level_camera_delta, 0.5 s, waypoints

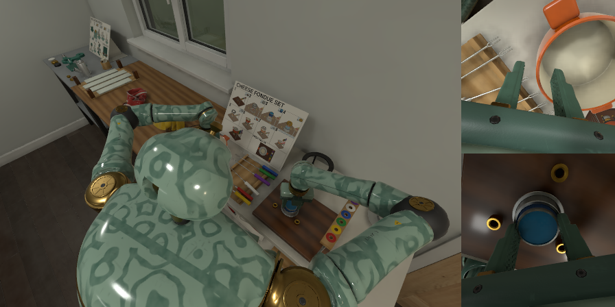R 211 764 400, 0 100 1, 99 1 -14, 47. L -116 709 658, 0 100 -1, -4 1 100, 34. Base. Camera 824, -3 75 67, 100 4 0

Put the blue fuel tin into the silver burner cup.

R500501500500500500513 L499501501 B500500500
